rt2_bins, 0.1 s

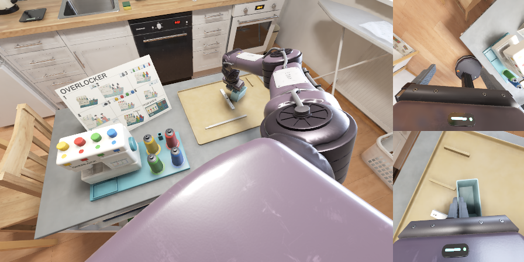R 457 -715 55, 3 -50 -86, -100 -5 0, 2. L 466 383 397, -4 0 -100, 29 -96 -1, 110. Base. Head -44 57. Camera 106 -50 713, 38 -38 -84, -70 -72 0

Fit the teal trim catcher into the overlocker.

0 128 127 137 128 128 128 254 128 128 128 128 128 128 0 128 128 128 128 128
